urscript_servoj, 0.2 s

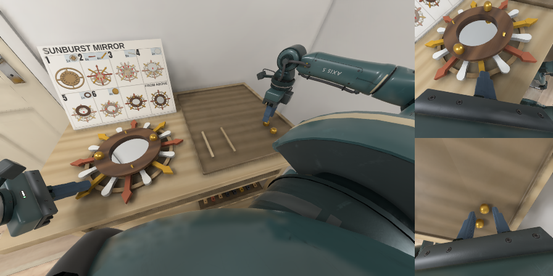R joints 76 103 -73 110 -86 91 -2, 302 -515 852, 0 0 -100, 18 -98 0, 38. L joints 109 61 -123 126 -89 26 152, 422 113 836, 31 -64 -70, -95 -13 -30, 0. Torso joints 257. Base. Head -37 46. Camera 93 -49 1187, 56 -42 -72, -61 -80 0
servoj([1.3190, 1.7976, -1.2772, 1.9224, -1.5008, 1.5946, -0.0434]) # right
rq_move(167) # right
servoj([1.9073, 1.0575, -2.1491, 2.1985, -1.5605, 0.4514, 2.6510]) # left
rq_move(255) # left
set_torso([0.257])
set_base([0.000, 0.000, 0.0000])
set_head([-0.6502, 0.7990])

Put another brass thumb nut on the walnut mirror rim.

servoj([1.3185, 1.7962, -1.2765, 1.9229, -1.5024, 1.5957, -0.0401]) # right
servoj([1.9036, 1.0533, -2.1521, 2.1954, -1.5645, 0.4513, 2.6534]) # left
rq_move(254) # left
set_base([0.000, 0.000, -0.0002])
